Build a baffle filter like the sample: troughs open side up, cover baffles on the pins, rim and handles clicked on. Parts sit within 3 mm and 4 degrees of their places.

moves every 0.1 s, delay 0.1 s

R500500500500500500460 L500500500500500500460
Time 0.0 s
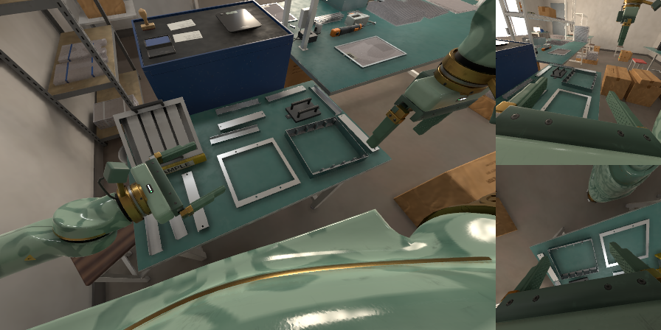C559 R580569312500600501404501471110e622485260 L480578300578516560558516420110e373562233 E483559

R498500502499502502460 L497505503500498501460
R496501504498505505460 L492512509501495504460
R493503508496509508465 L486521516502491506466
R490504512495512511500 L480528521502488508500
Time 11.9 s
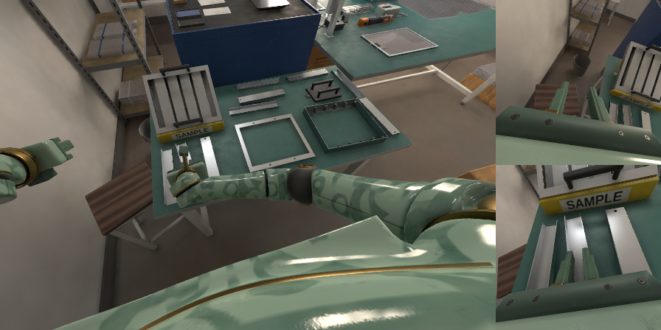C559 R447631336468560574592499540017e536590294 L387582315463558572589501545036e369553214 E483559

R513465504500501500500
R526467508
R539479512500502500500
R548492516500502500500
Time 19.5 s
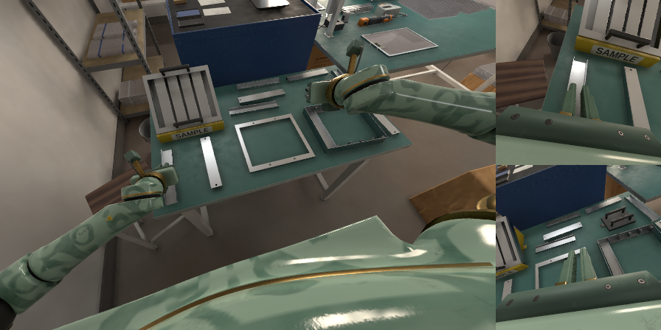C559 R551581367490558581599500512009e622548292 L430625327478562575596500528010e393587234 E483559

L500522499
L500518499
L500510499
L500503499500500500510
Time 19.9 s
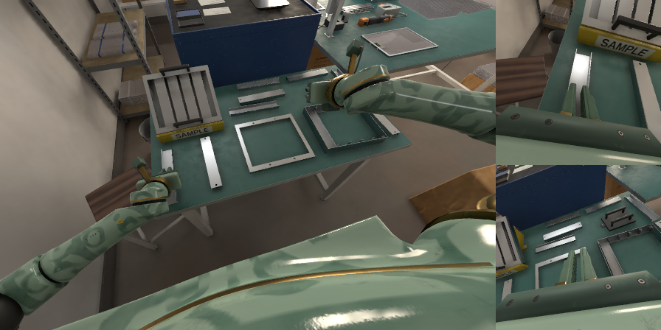C559 R551581367490558581599500512009e622548292 L430633327477562575596501529010e395589233 E483559

L500500500
hold
hold
L500498500
L500487500
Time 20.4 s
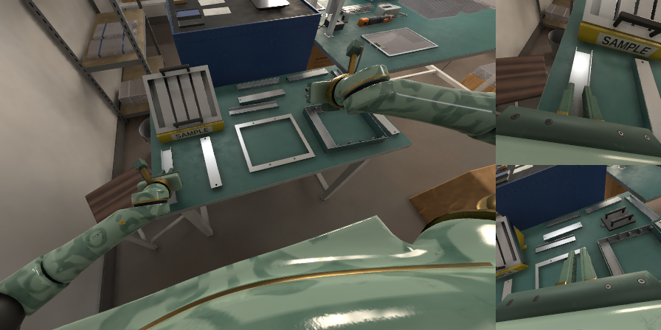C559 R551581367490558581599500512009e622548292 L430634327477562575596501529016e395589233 E483559

L501475498
L504467491500498500500
L507467482500497500500
L513478471499495500500
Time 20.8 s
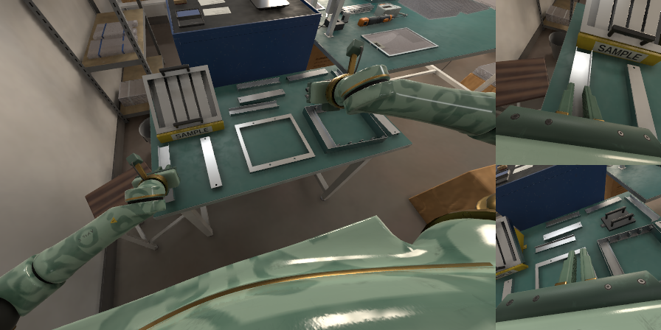C559 R551581367490558581599500512009e622548292 L431623325476562575595501531016e394588232 E483559

L517491462499493499500
L519498456499492499500
L518500455498493499500
L517500458498493499500
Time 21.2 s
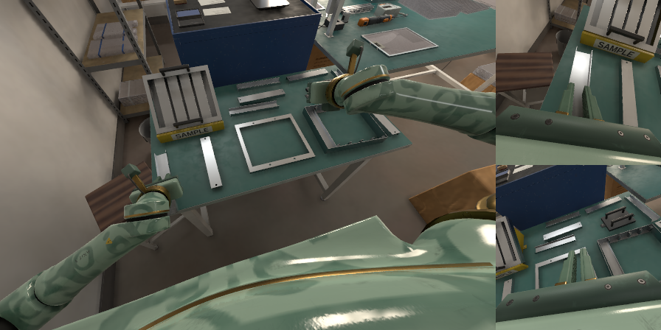C559 R551581367490558581599500512009e622548292 L438619309470564571592500539016e400595223 E483559

L515500465499494500500
L511501476499496500500
L506501487
L502500495500499500500
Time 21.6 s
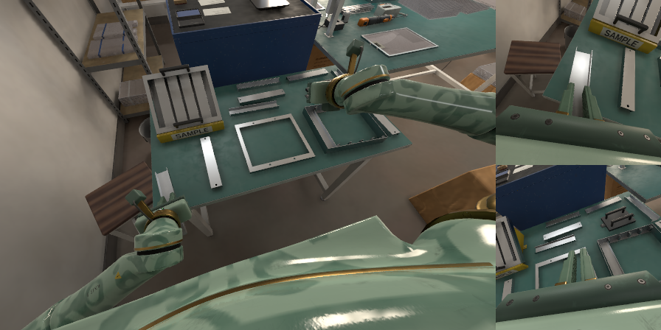C559 R551580367490558581599500512009e622548292 L443619296466565568589500545016e406599216 E483559

L501500498500499500500
hold
hold
hold
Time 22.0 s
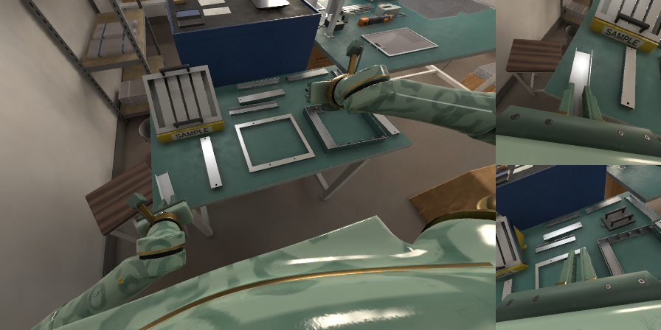C559 R551581367490558581599500512009e622548292 L444619295465565567589500546016e407600216 E483559

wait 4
B501498500
B503494498
L501500500 B505487496
B508479494
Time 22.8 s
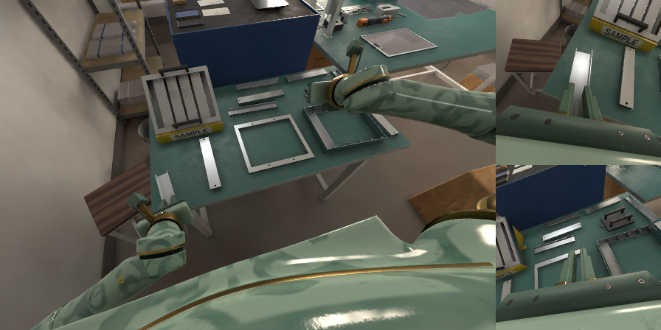C559 R551580367490558581599500512009e623548292 L444620296465565567589500546016e407600216 E483559

B511471492
B514464490
B516458489
B518453487
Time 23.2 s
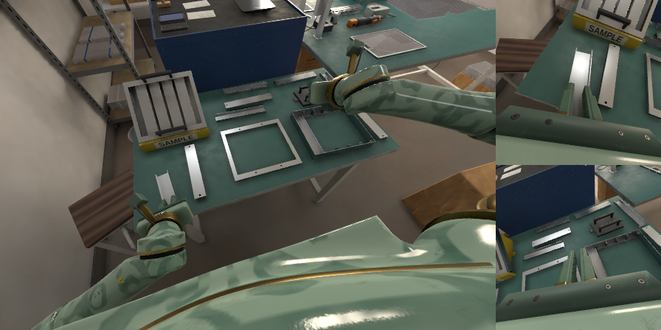C559 R551580367490558581599500512009e622548292 L444620295465565567589500546016e407600216 E483559

B520447485
B522443484
B524439483
B525436482
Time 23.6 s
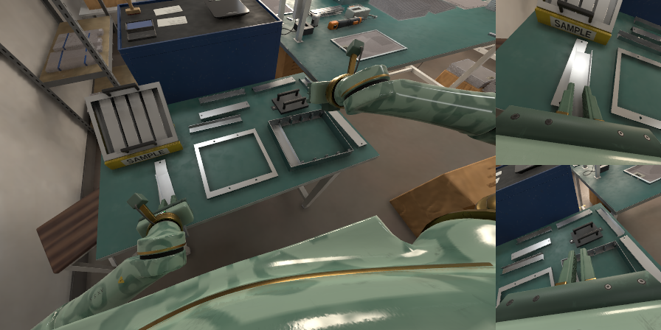C559 R551581367490558581599500512009e622548292 L444620295465565567589500546016e407600216 E483559

B526433481
B526431481
B526431481
B526432481
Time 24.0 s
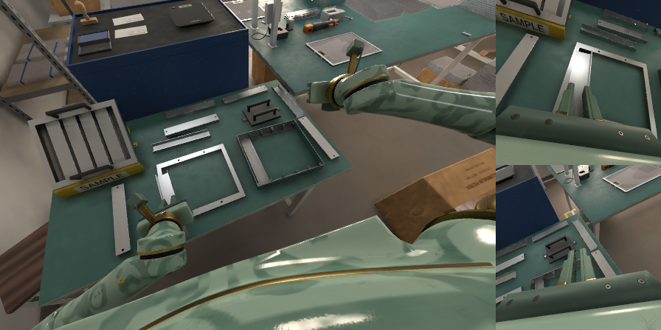C559 R551581367490558581599500512009e622548292 L444620295465565567589500546016e407600216 E483559

B526432481
B525434482
B524437483
B523440483
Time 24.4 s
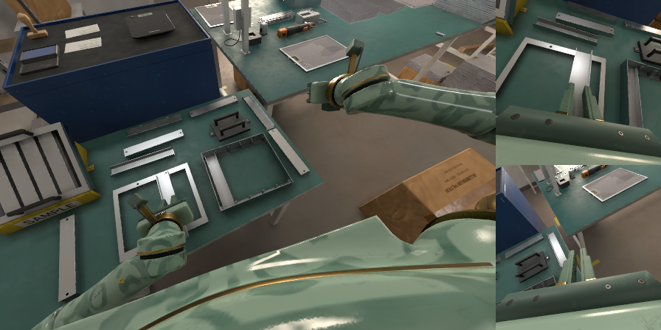C559 R551581367490558581599500512009e622548292 L444620295465565567589500546016e407600216 E483559

B521445484
B520449486
B518455488
B515460489
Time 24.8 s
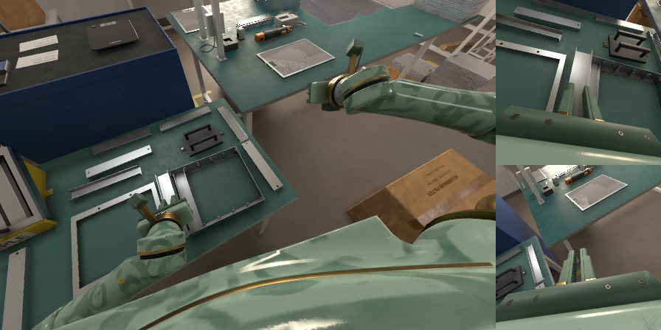C559 R551581367490558581599500512009e622548292 L444620295465565567589500546016e407600216 E483559

B512468491
B510475493
B507481495
B504489497
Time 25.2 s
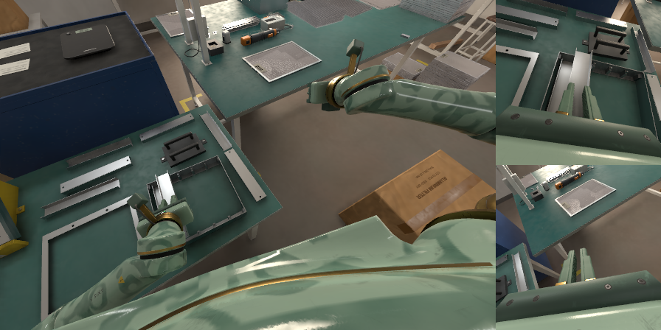C559 R551581367490558581599500512009e622548292 L444620295465565567589500546016e407600216 E483559

hold
hold
hold
hold
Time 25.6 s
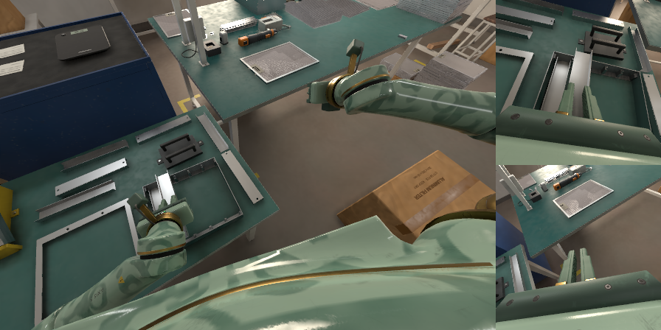C559 R551580367490558581599500512009e623548292 L444620295465565567589500546016e407600216 E483559

hold
hold
hold
hold
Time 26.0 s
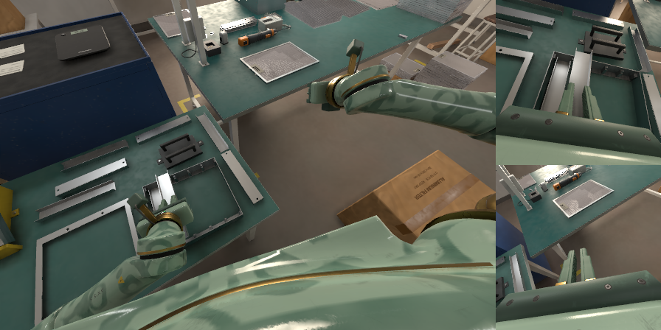C559 R551580367490558581599500512009e622548292 L444620295465565567589500546016e407600216 E483559

L502505499
L504511498
L503512498500500501500
L501510499
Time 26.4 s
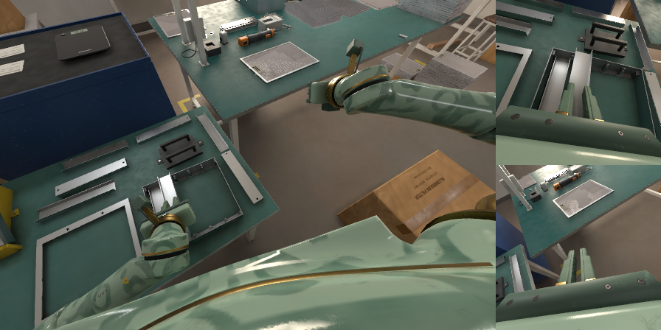C559 R551581367490558581599500512009e622548292 L445623295465565567589501546016e407600216 E483559

L499507501
L499505502
L499505501501500500500
L499504500502500501500
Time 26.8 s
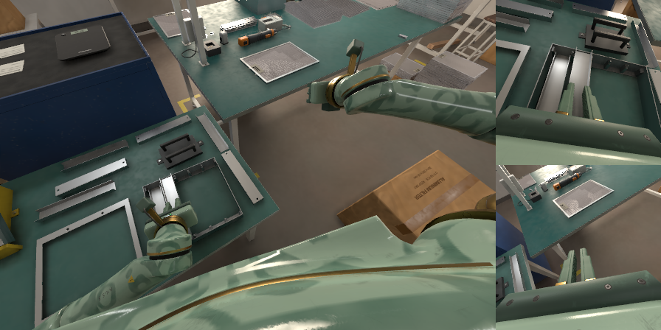C559 R551580367490558581599500512009e622548292 L444626295464564568589501546016e406600216 E483559

L500505500503500501500
L500507499503500501500
L500512499
L500515499
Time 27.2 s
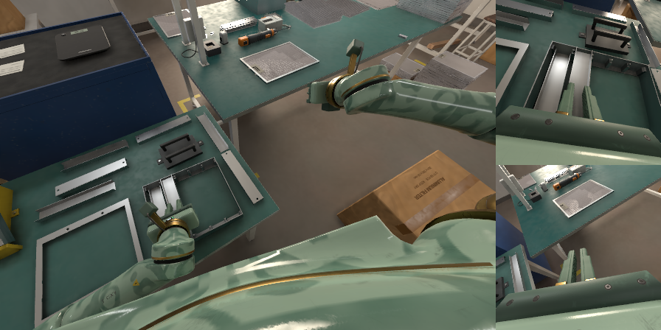C559 R551581367490558581599500512009e622548292 L444629295464561570589500546016e405599215 E483559

L500513500
L500508500
hold
hold
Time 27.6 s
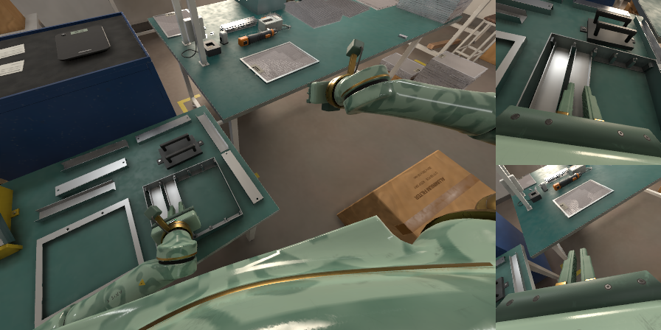C559 R551580367490558581599500512009e622548292 L444633295463561570589501546016e405599215 E483559

L500501499500499500493
hold
hold
hold
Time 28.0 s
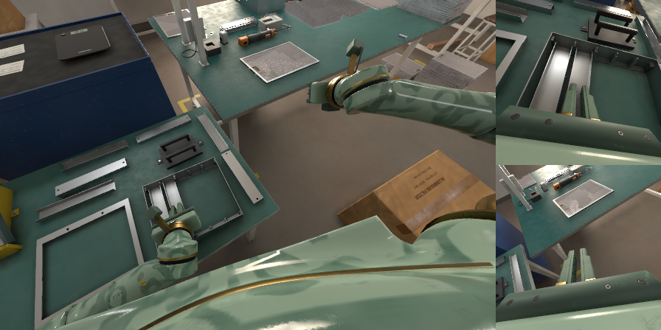C559 R551581367490558581599500512009e622548292 L444633295463561570589501547009e406599215 E483559

L500497500
L500485500
L499472500
L491469500500496500500
L482473501500491500500
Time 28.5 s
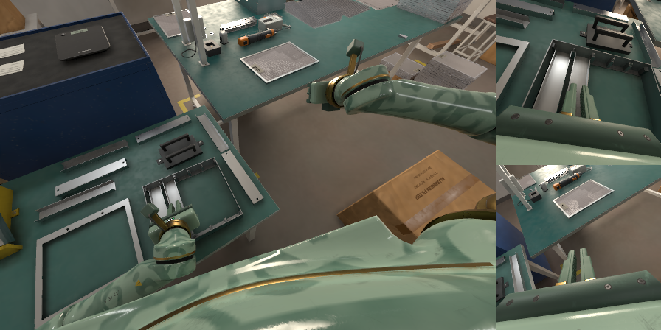C559 R551581367490558581599500512009e622548292 L444628295463561570589500547009e406599215 E483559

L474484502500486500500
L468493503500483500500
L465498503500482501500e508504500
L464499502500482501500e508504501
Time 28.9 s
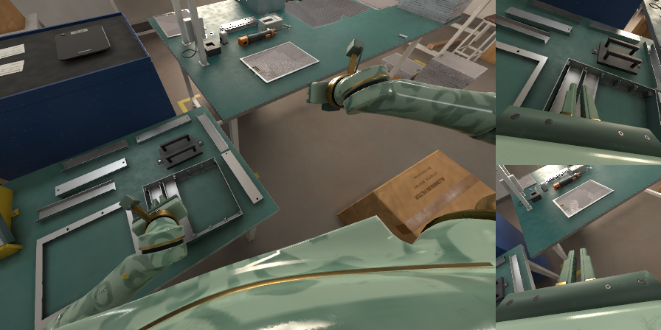C559 R551581367490558581599500512009e622548292 L432620296449562560577500564009e410602214 E483559

L465500502500481500500e510504502
L464499502500481500500e511505503
L466499502500482500500
L466500501500482500500
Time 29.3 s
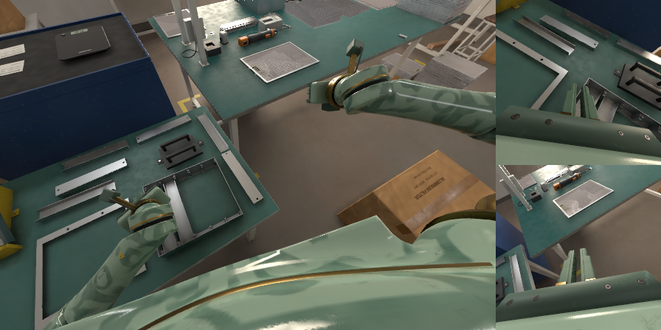C559 R551581367490558581599500512009e622548292 L417620297435562544557501582009e414603215 E483559

L465499501501481500500
L465499502501481501500
L466499502500482501500
L467500502500482500500
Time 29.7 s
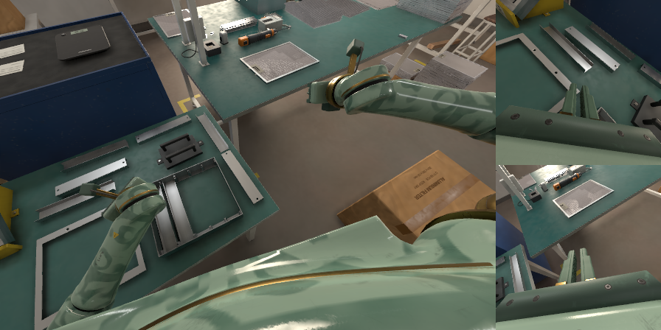C559 R551580367490558581599500512009e622548292 L402620298425561525532500595009e419605220 E483559

L467500502500482500500
L467499501500482500500
L467499501500482500500
L467499501500482500500
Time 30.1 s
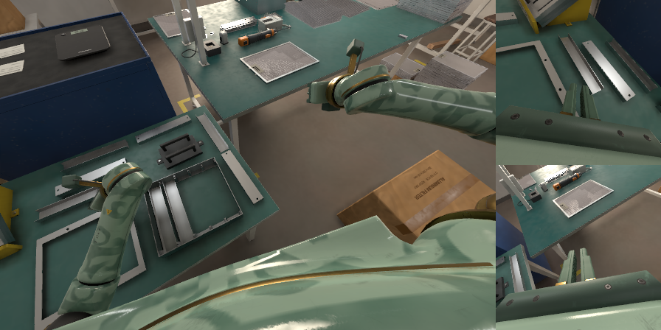C559 R551580367490558581599500512009e622548292 L388620299422562504506500600009e422605228 E483559

L468499502500482500500
L468499502500481501500
L468499502500482501500
L468499502501482500500e491487528
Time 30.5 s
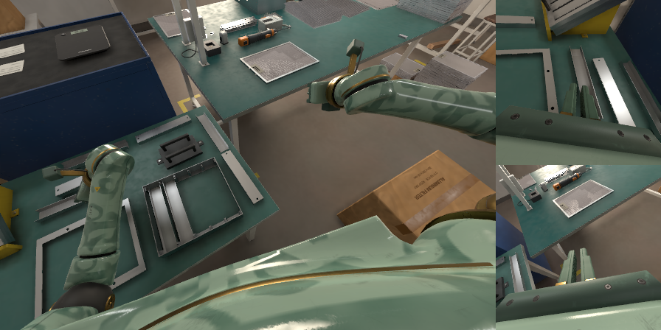C559 R551580367490558581599500512009e622548292 L374620299423561483479501598009e422601240 E483559

L469500501501482500500e489484528
L472503501500483500500
L480509501500488500500
L489513501500494501500
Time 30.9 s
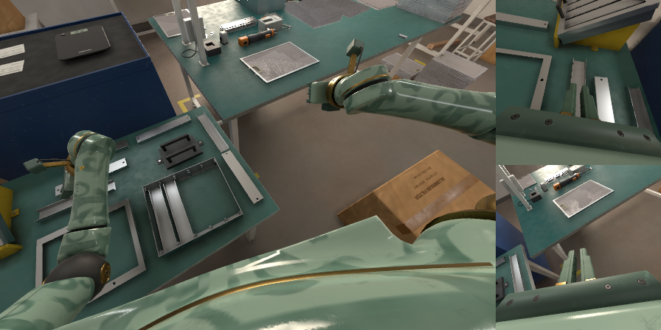C559 R551580367490558581599500512009e622548292 L363621300429562466457501590009e419596249 E483559

L495510500
hold
hold
hold
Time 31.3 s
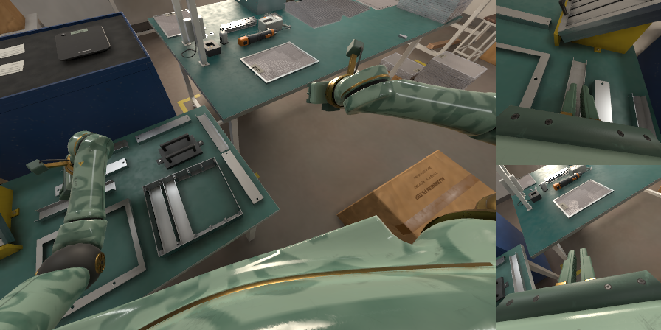C559 R551581367490558581599500512009e622548292 L360625300430561462452500588009e417594252 E483559

L501510499
L501519499
L501521498
L501517499500500501500
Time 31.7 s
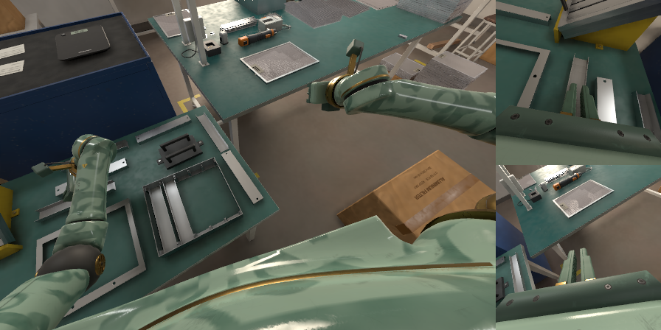C559 R551581367490558581599500512009e622548292 L360630300430561462452500588009e417594251 E483559

L501510499
L500503500500500500511
hold
hold
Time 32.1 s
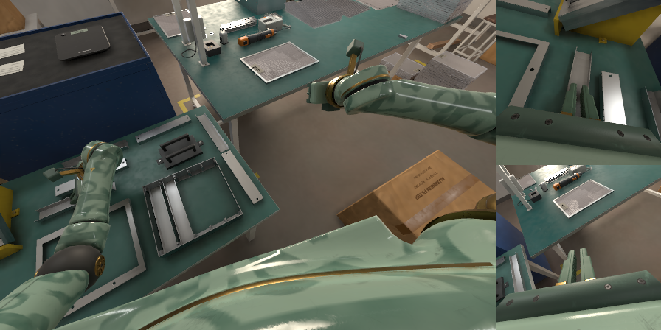C559 R551581367490558581599500512009e622548292 L361634300430560462452500588016e417594251 E483559

hold
L500497499
L500485499
L502472500500501500500
